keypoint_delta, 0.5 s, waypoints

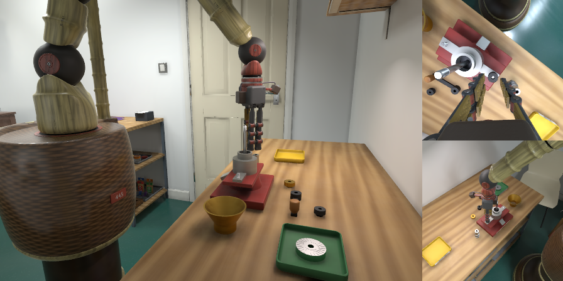R 122 205 814, 0 100 0, -29 0 96, 34. Base. Camera 346, -1 23 97, 100 3 0

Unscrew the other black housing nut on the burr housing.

R499524500500500500499500500 B500500500
